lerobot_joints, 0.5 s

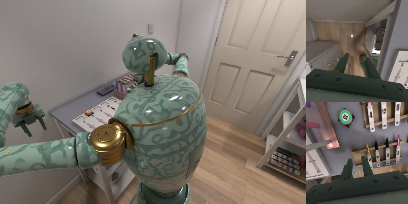R joints 114 72 -91 130 136 -115 97, 406 -299 69, 0 1 -100, -1 -100 -1, 27. L joints 108 55 -85 96 134 -121 72, 547 313 81, 0 0 -100, -19 -98 0, 50. Torso joints 206. Base. Camera -169 420 625, 44 -68 -59, -82 -57 3
{"right_j1.pos": 113.9, "right_j2.pos": 72.4, "right_j3.pos": -91.0, "right_j4.pos": 130.5, "right_j5.pos": 135.8, "right_j6.pos": -114.9, "right_j7.pos": 97.0, "right_grip.pos": 24, "left_j1.pos": 108.0, "left_j2.pos": 54.7, "left_j3.pos": -84.7, "left_j4.pos": 95.6, "left_j5.pos": 134.5, "left_j6.pos": -121.1, "left_j7.pos": 71.8, "left_grip.pos": 45, "t1.pos": 206.1, "forward.pos": 0.0, "left.pos": 0.0, "turn_left.pos": 0.0}

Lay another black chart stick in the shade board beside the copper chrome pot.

{"right_j1.pos": 111.5, "right_j2.pos": 90.1, "right_j3.pos": -89.2, "right_j4.pos": 127.5, "right_j5.pos": 135.2, "right_j6.pos": -118.3, "right_j7.pos": 78.2, "right_grip.pos": 24, "left_j1.pos": 108.0, "left_j2.pos": 54.6, "left_j3.pos": -84.7, "left_j4.pos": 95.6, "left_j5.pos": 134.5, "left_j6.pos": -121.1, "left_j7.pos": 71.8, "left_grip.pos": 45, "t1.pos": 206.0, "forward.pos": 0.0, "left.pos": 0.1, "turn_left.pos": 0.0}
